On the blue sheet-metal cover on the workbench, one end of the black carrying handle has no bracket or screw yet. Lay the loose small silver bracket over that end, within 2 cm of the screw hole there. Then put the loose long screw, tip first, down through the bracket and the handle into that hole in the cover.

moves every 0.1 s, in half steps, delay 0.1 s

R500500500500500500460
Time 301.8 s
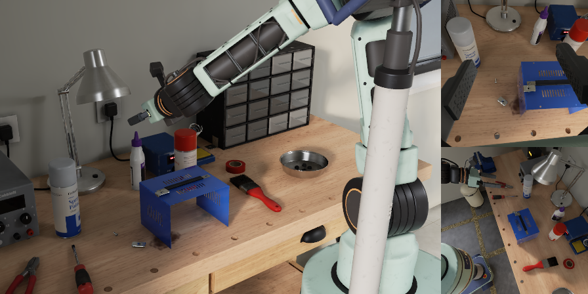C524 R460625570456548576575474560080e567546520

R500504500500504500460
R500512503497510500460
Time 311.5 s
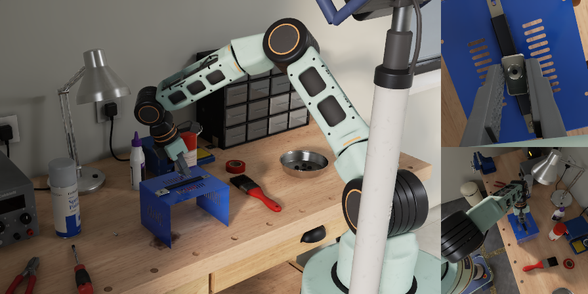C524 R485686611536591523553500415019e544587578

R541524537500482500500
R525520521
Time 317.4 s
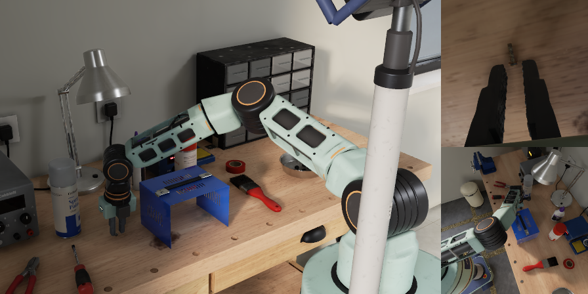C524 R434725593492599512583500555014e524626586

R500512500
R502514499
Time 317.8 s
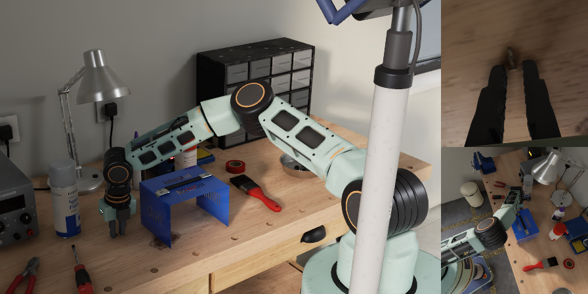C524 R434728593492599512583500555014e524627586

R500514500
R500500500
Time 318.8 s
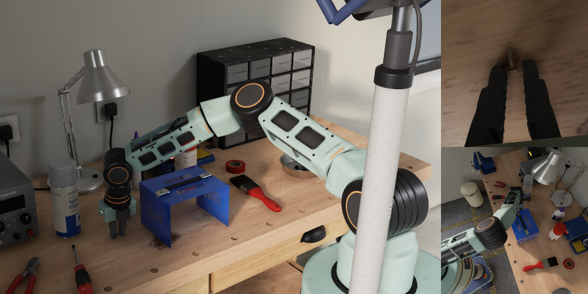C524 R434728593492599512583500555014e524627586

hold
R500502500500500500497
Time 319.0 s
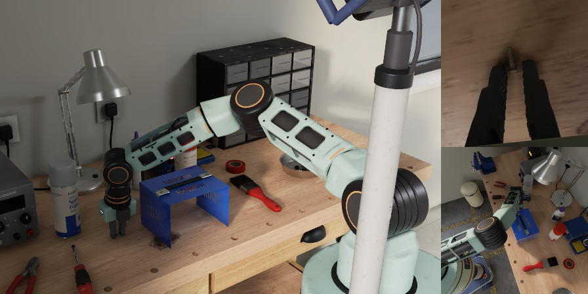C524 R434728593492599512583500555008e524627586

hold
hold
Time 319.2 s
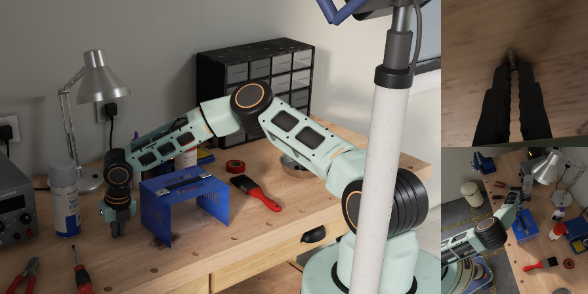C524 R434728593492599512583500555007e524627586

R499500498500500500497
hold
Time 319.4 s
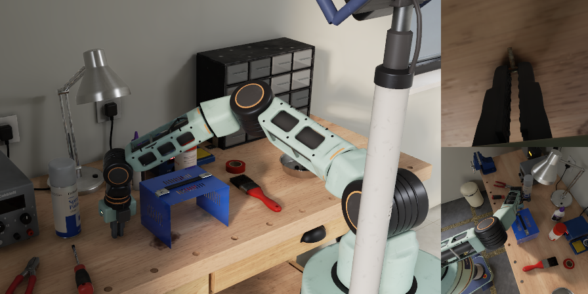C524 R434728593492599512583500555007e524627586

hold
R507486490
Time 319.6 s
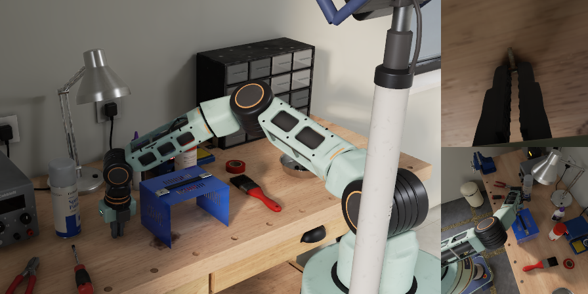C524 R434728593492599512583500555007e523627586

R516468478
R531440460497502500500
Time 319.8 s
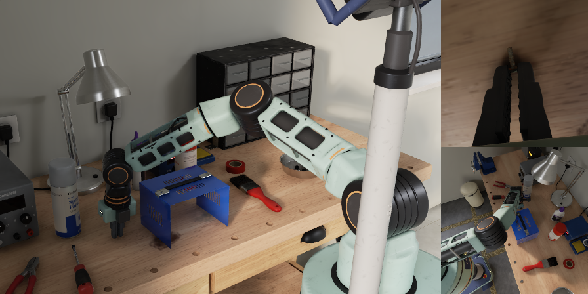C524 R434727592492599512583500555007e524625586

R541416448495506496500
R550400436486512491500e540432503
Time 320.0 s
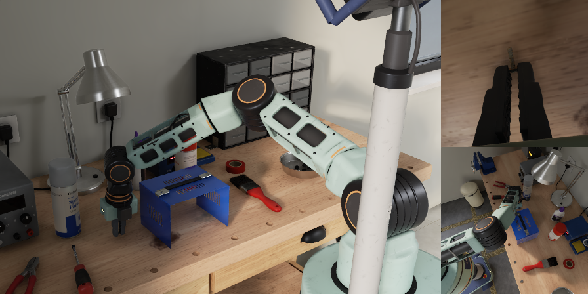C524 R437722588492599511583500555007e527619586

R555392430477516485500
R562388433467522482500
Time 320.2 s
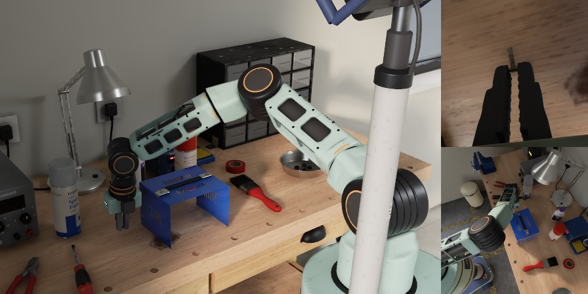C524 R441713583495600508585500552007e531613586

R569386442463524480500
R581388468460526479500
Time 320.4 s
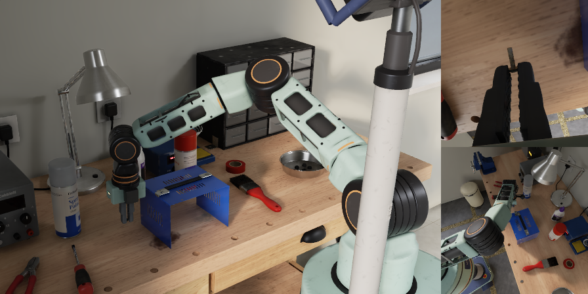C524 R446704577500600498589500546007e535609587

R589394497460526482500e581474530
R598406530458526483500
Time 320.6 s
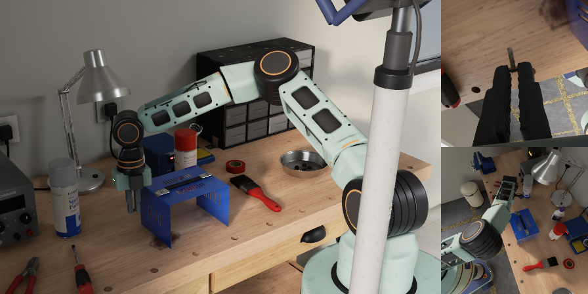C524 R453695574506599487592500540007e541605589

R601414550458526486500
R600420563458526486500
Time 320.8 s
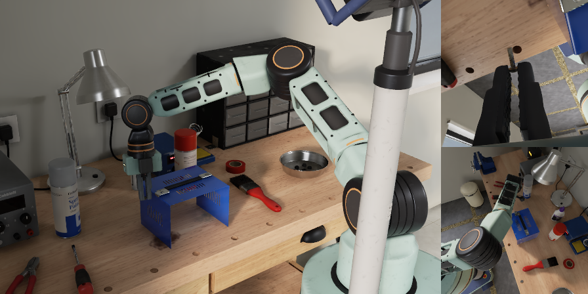C524 R461687577508597475595500532007e550605592

R597420565457526489500
R598420567456524490500e588514530
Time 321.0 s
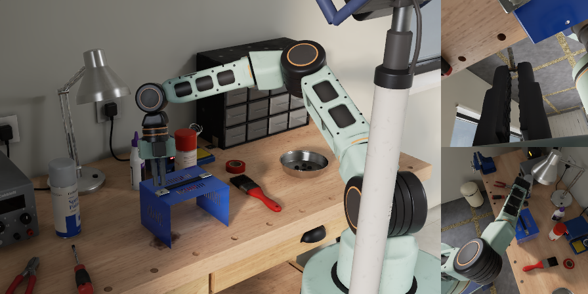C524 R470680582509592463597500525007e557605594

R598422567457524492500e586518527
R597422568457524492500e581522523
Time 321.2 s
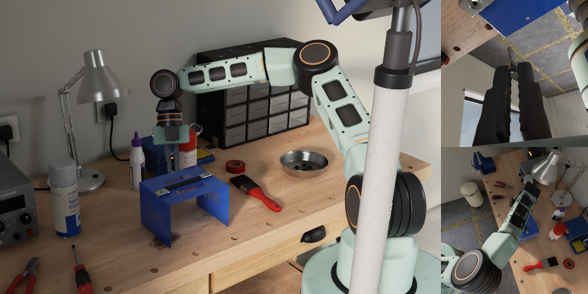C524 R478673588508587451598501518007e565606597

R593428571456526495500
R584454575456526497500
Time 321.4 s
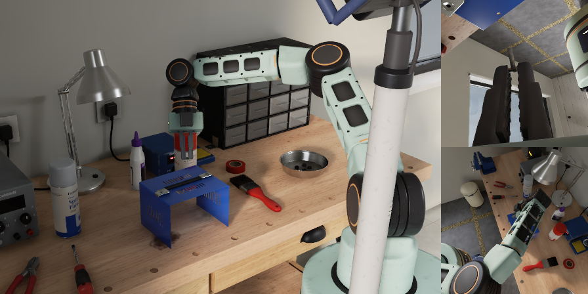C524 R486667594506580440599500510007e572608599

R570488580457526499500
R539530568457526499500
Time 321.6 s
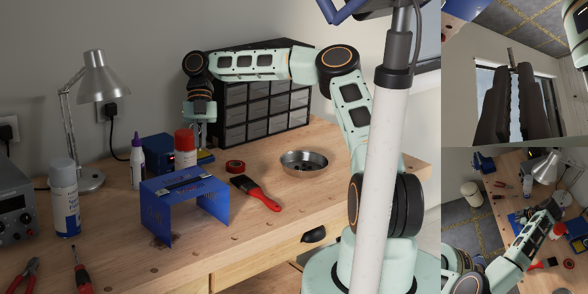C524 R493663600501572430600501502007e577611600

R510556552457526502500
R488568531457524502500
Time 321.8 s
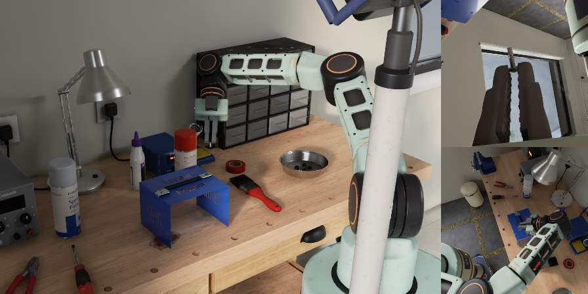C524 R497665606495562422600500494007e577619603

R482568523458524506500
R480564520458524506500
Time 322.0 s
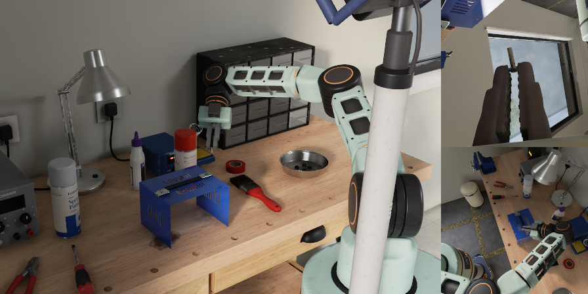C524 R495671609489552415599500487007e576628605

R481562519461524508500
R483550515467520506500
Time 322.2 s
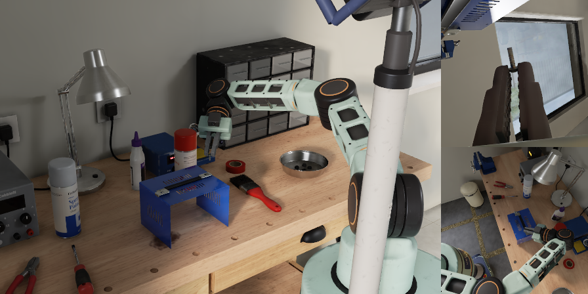C524 R494677611482540410598500480007e576637606

R485538511477516506500
R492520506
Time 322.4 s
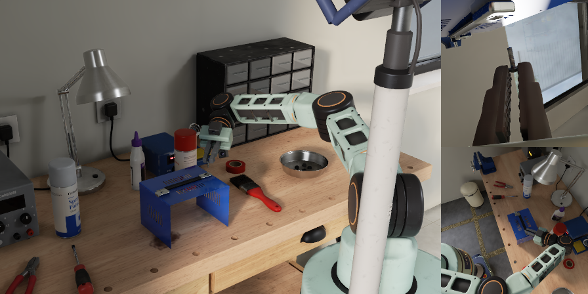C524 R492681612476531408597500474007e575643606

hold
hold
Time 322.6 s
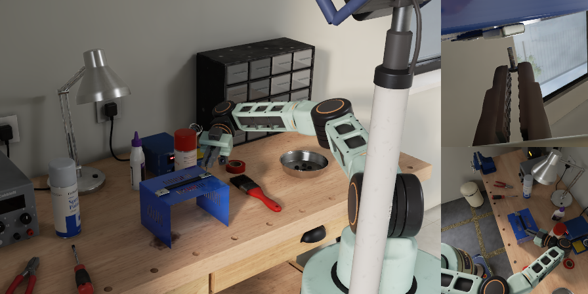C524 R491683613473528408596500472007e575645606

hold
hold
